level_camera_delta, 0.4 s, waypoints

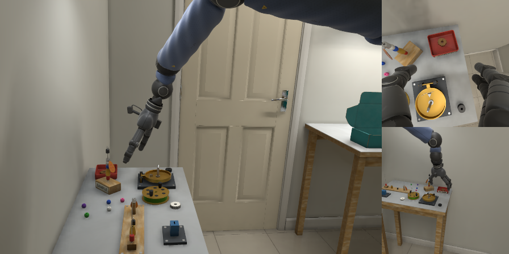R -199 402 1166, -40 92 4, 10 0 100, 134, tips 0 -79 177, 15 78 179, -15 77 179. Base. Camera 505, 1 25 97, 100 -5 0

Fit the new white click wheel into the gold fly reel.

R536501473499506493474t500510500i500481500m500481500 B500500500
